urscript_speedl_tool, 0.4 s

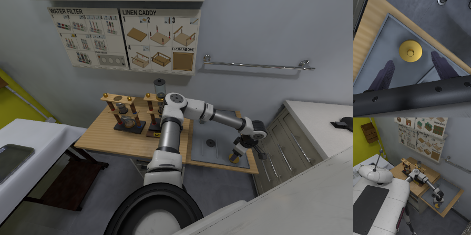R 337 623 299, 0 100 -1, -76 -1 -64, 76. Base. Head -21 47. Camera 673, 0 73 68, 100 0 0

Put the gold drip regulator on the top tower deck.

speedl(in_tool([0.002, -0.003, 0.007, -0.01, 0.00, 0.01]), a=5)
rq_move(80)
set_base([0.000, 0.000, 0.000])
set_head([0.00, 0.00])
